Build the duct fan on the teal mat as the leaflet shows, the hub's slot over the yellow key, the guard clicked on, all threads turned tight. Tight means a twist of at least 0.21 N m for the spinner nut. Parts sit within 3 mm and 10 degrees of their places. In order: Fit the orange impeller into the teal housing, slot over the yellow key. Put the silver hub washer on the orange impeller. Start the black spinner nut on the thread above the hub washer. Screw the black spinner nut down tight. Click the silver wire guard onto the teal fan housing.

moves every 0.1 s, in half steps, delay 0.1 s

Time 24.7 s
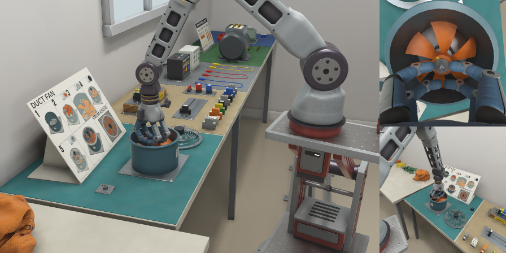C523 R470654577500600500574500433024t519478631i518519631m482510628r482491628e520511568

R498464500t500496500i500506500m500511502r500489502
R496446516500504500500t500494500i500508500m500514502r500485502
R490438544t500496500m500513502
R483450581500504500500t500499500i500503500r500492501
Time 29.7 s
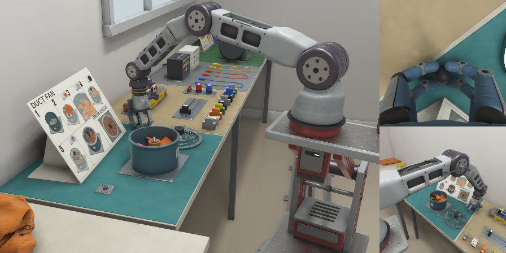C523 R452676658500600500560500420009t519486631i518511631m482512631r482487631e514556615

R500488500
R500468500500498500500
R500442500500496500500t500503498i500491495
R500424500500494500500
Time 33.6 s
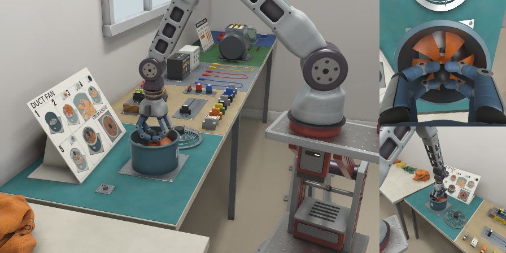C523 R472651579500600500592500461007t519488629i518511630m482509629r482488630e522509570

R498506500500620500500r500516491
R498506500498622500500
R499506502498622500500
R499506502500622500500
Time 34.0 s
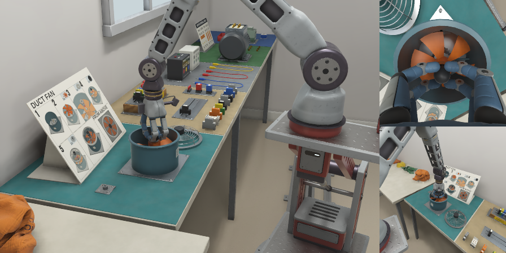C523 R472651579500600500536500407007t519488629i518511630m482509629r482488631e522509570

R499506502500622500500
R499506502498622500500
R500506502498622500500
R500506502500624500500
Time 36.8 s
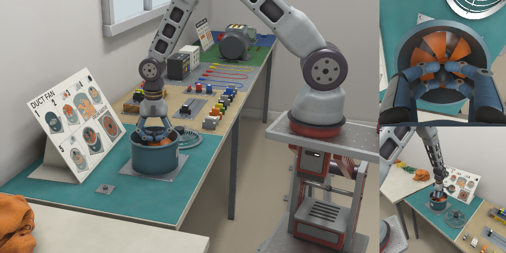C523 R472652579500600500600500504007t519488629i518511631m482509629r482488631e522509570

R499506502500482500500t500499500i500499498m500501499r500502498
R499506502500480500500t500495501i500505500m500507501r500496500
R499504502500476500500i500506500m500508501r500494500
R500502502500464500500t500494502i500507501m500509502r500494501
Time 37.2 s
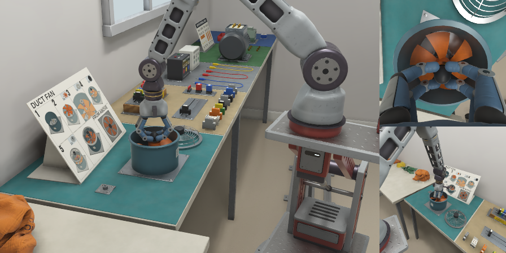C523 R472652580500600500599500516011t519486630i518513630m482512629r482487630e522509571

R500500500500432500500t500498501i500503501r500495501
R500500498502398500500i500501500m500502501r500499500
R500500500502380500500m500499500
R500500500500376500500r500501500
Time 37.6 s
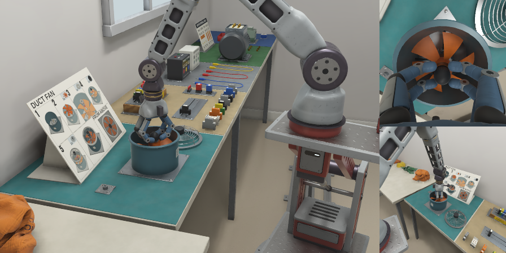C523 R472652580500600500577500564019t519483631i518517631m482519631r482482631e522509571

R500500500500376500500
R500500500500374500500
R500500500500374500500
R500500500500376500500
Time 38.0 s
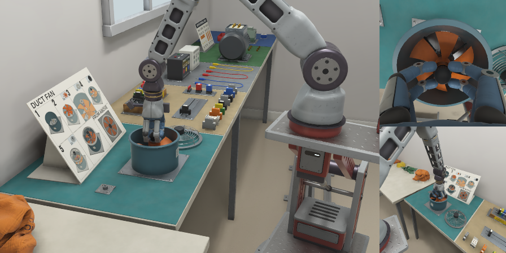C523 R472652580500600500501500600019t519483631i518517630m482517631r482483631e522509570

R500500500500376500500
R500500500502374500500
R500500500502374500500
R500500500500376500500
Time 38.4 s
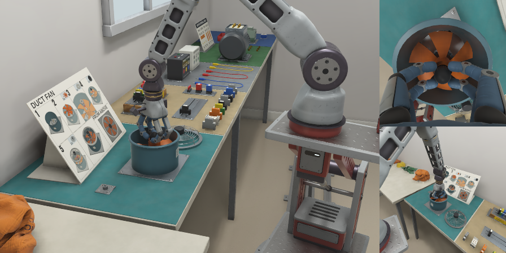C523 R472652580500600500425500566019t519483631i518517630m482517631r482483631e522509571

R500500500500376500500
R500500500500376500500
R500500498502374500500
R500500500502374500500
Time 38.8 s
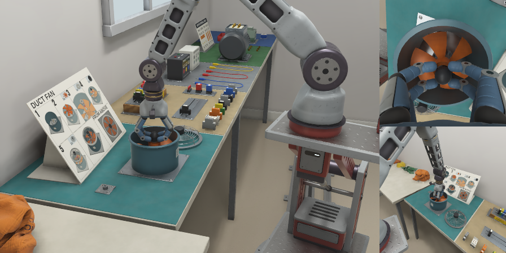C523 R472652580500600500401500486019t519483631i518517630m482517631r482483631e522509571

R500500500500374500500
R500500502500376500500
R500500500502376500500
R500500500502376500500
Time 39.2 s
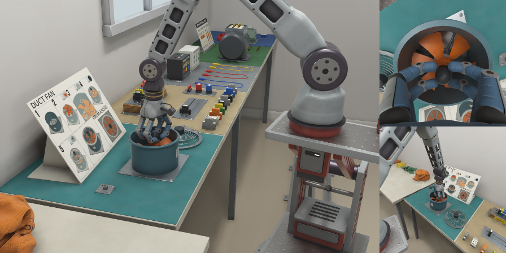C523 R472652580500600500446500416019t519483631i518517630m482517631r482483631e522509571

R500500500502374500500
R500500500500374500500
R500500498502374500500
R500500500502376500500
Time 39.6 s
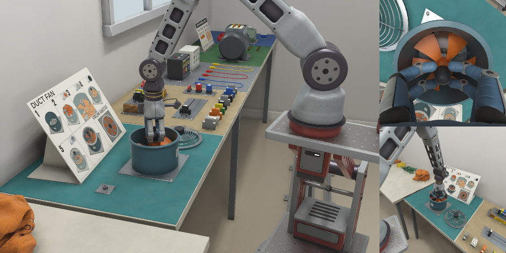C523 R472652580500600500530500405019t519483631i518517630m482517631r482483631e522509571

R500500500502376500500
R500500502500384500500
R500500500500422500500
hold
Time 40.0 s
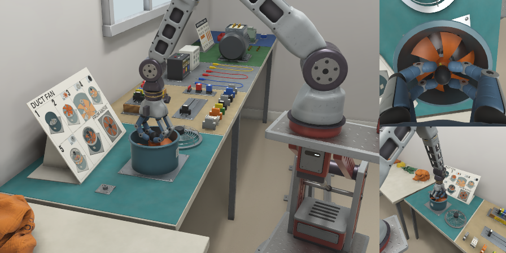C523 R472652580500600500590500456019t519483631i518517630m482517631r482483631e522509571

hold
hold
R500500500500506500500t500502500i500498500m500498500r500502500
R500500500500514500500t500505500i500495500m500495500r500505500
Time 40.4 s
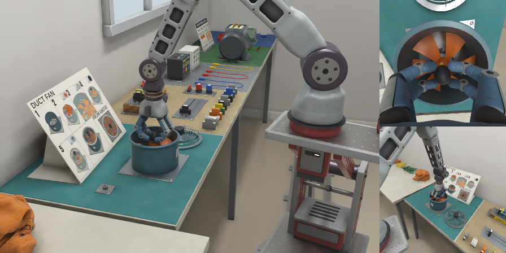C523 R472652580500600500592500462018t519483631i518517630m482517631r482483631e522509571

R500500500500518500500
R500500500500526500500t500504500i500495500m500495500r500505500
R500502500500562500500t500501500i500499500m500499500r500501500
R500502500500600500500t500501498i500497498m500496498r500504498
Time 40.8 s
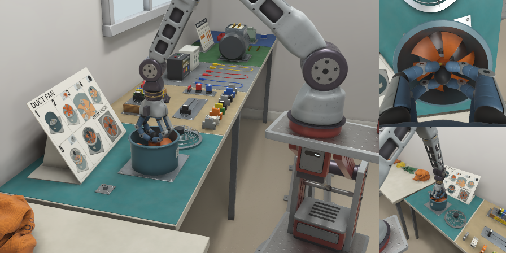C523 R472652580500600500585500448008t519488631i518512631m482513631r482487631e522509571

R500500500500622500500t500503496i500493495m500493495r500507495
R500500500498626500500t500506495i500489493m500489493r500511493
R500500502498628500500i500489493m500488492r500512492
R500498502498628500500t500506497i500488493m500487492r500514492
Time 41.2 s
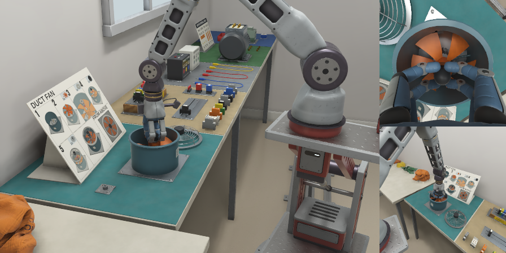C523 R472652579500600500519500402005t519489629i518511629m482512630r482488630e522509570

R500498502500628500500
R500498502500628500500t499507497i500486492m500485491r500515491
R500498502498628500500
R500498502498628500500m500484491
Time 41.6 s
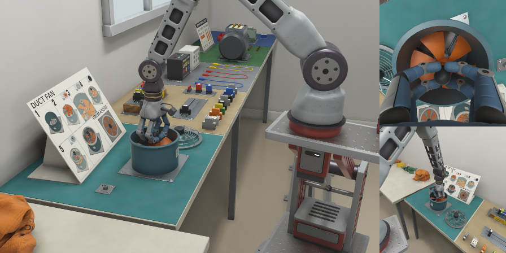C523 R472652580500600500436500423004t519491629i518511629m482512630r482489630e522509570

R500500502498628500500i500486492r500515491
R500500502500628500500m500484491
R502500501500628500500
R502500501498628500500
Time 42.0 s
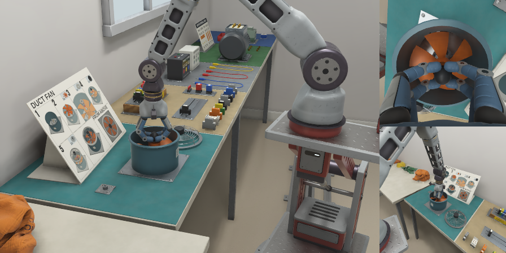C523 R472652580500600500400500500004t519491629i518510630m482512630r482489630e522509570

R502500501498628500500
R502500501498628500500
R502500501498628500500
R502500500498628500500t500505497i500487492m500486491r500514491
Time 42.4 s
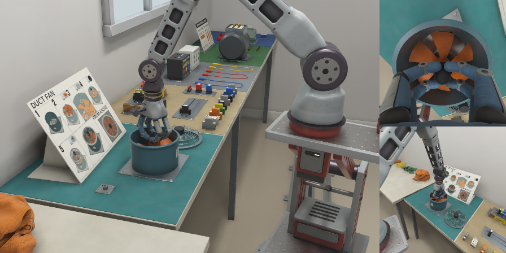C523 R472652580500600500437500577004t519490629i518510630m482512630r482489630e522509571

R502500500500628500500r500514492
R502500500500628500500i500488492m500486492
R502500500498628500500
R500500500498628500500m500487492
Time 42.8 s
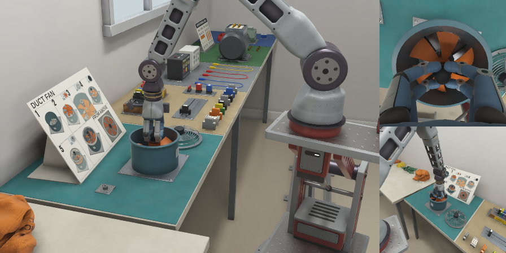C523 R472652580500600500520499598004t519490629i518510630m482511630r482488630e522509570

R500500500498628500500
R500500500500628502500
R500500500500628502500t499504498i500488493r500513492
R500500500500618500500
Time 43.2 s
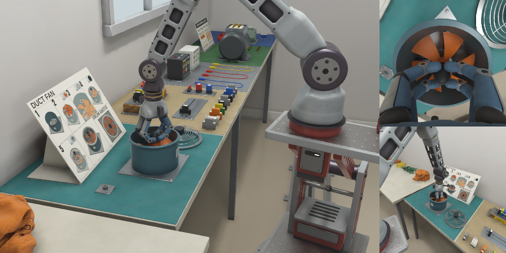C523 R472652580500600500588500547004t519490629i518510630m482511630r482488630e522509571

R500500500500578500500
R500500500500534500500
Rt500503499i500490494m500489494r500511494
Rt500501500i500492496m500491495r500510495
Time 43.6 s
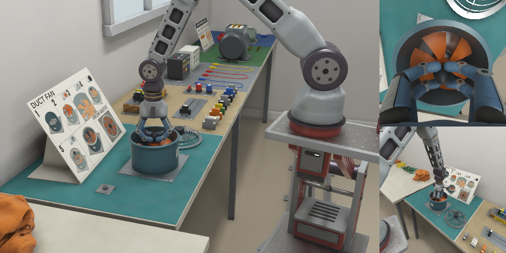C523 R472652580500600500600500503004t519490630i518510630m482511630r482488630e522509570

hold
R498500500500496500500i500496498m500495498r500505498
R498500500500490500500t500501500i500499500m500499500r500501500
R500500500500484500500t500500499i500501500m500501500r500499500
R500500500500480500500t500499500
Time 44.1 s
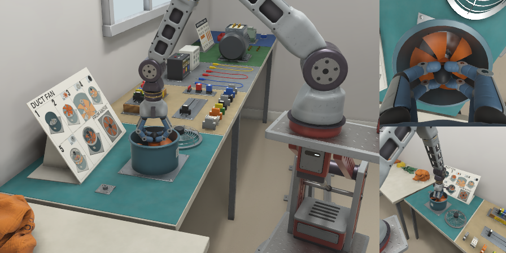C523 R472652580500600500600500506005t519490630i518511630m482511631r482488631e522509571

R500502500500476500500t500498499i500501499m500502499r500499499
R500502500500472500500r500499500
R500500500500450500500t500495500i500505500m500506500r500495500
R500500500500416500500t500495500i500505500m500506500r500495500
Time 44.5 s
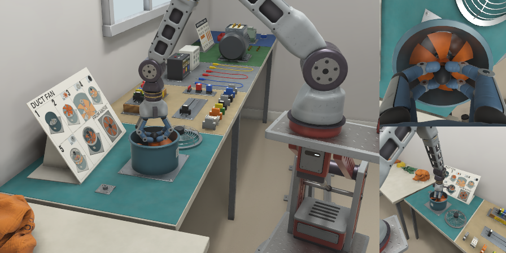C523 R472653580500600500598500522008t519488630i518512630m482513630r482487631e522510571

R500500500500388500500t500495500i500504500m500504500r500497500
R500500500502376500500t500498500m500501500
R500500500502374500500
R500500500500376500500t499500501
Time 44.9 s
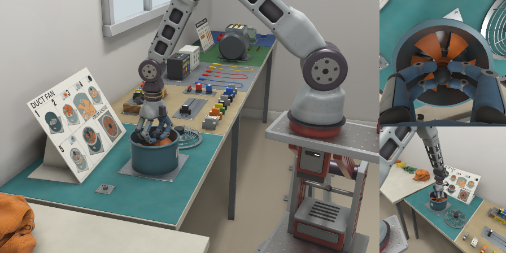C523 R472653580500600500562500579018t519483630i518517630m482518630r482483631e522510571

R500500502500376500500
R500500502500376500500i500500501
R500500500500374500500
R500500500500374500500
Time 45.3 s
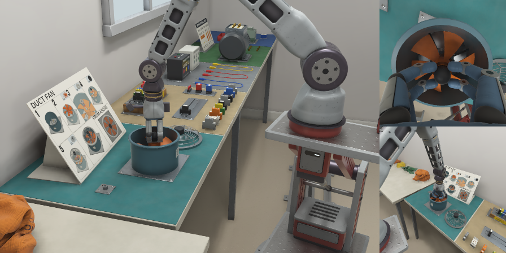C523 R472653580500600500480500598018t518483630i518517630m482517630r482483631e522509571

R500500500500374500500
R500500500502376500500
R500500500502376500500
R500500498500376500500
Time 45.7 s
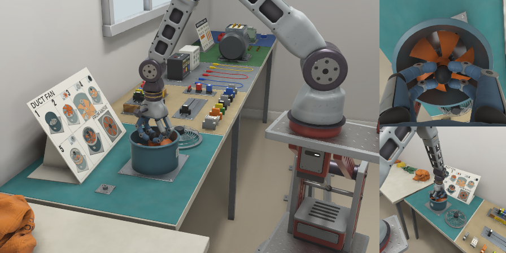C523 R472653580500600500413500549018t518483630i518517631m482517630r482483631e522509571

R500500500500374500500
R500500500500374500500
R500500500502376500500
R500500500502376500500
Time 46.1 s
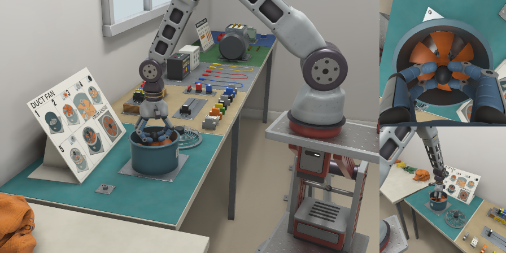C523 R472653580500600500406500465018t518483630i518517631m482517630r482483631e522509571

R500500500502374500500
R500500500500374500500
R500500500500376500500
R500500500502376500500
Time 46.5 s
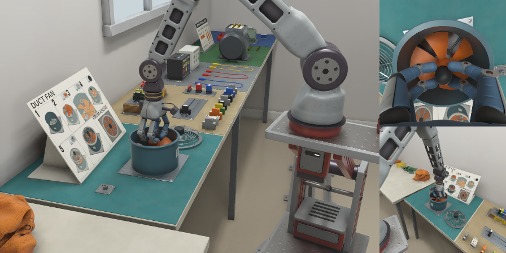C523 R472653580500600500466500406018t518483630i518517631m482517630r482483631e522509571

R500500500502374500500
R500500500502374500500
R500500500502376500500
R500500500502376500500
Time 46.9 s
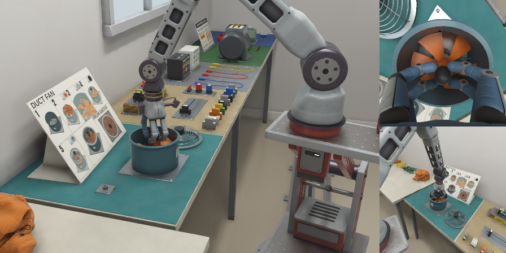C523 R472653580500600500550500413018t518483630i518517631m482517630r482483631e522509571

R500500500500400500500
R500500500500446500500
R500500500
hold
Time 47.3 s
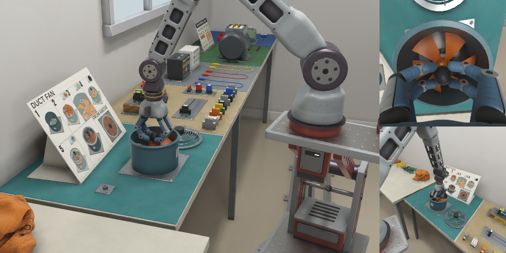C523 R472653580500600500592500462018t518483630i518517631m482517630r482483631e522509571

hold
R500500500500508500500t500503500i500496500m500497500r500504500
R500500500500514500500t500505500i500495500m500496500r500505500
R500500500500518500500i500495500m500496500r500505500
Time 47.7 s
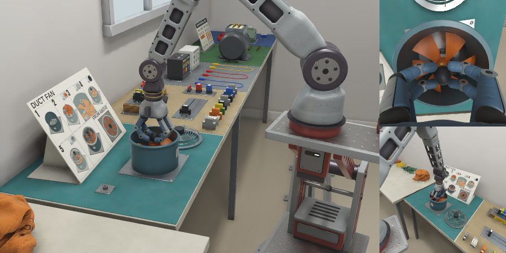C523 R472653580500600500591500459015t518484630i518515631m482516630r482484631e522509571

R500500500500526500500t500504500i500496500m500495500r500505500
R500500500500562500500t500501500i500499499m500498500r500501499
R500500500498600500500t500501498i500495497m500496498r500505497
R500500500498622500500t500504496i500490494m500491494r500509494
